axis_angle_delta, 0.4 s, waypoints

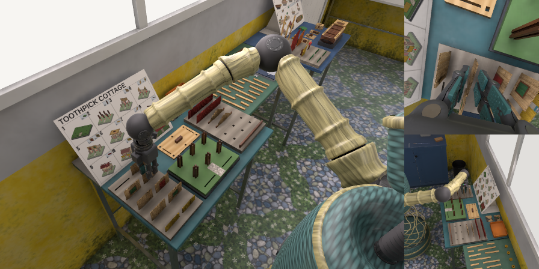R 723 58 71, 0 0 -100, -100 -10 0, 22. Camera 193 370 890, 45 -52 -72, -74 -68 3

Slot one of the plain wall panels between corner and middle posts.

position: 0.0 0.0 -0.9; rotation: 0.11 -0.93 -0.35 0.1
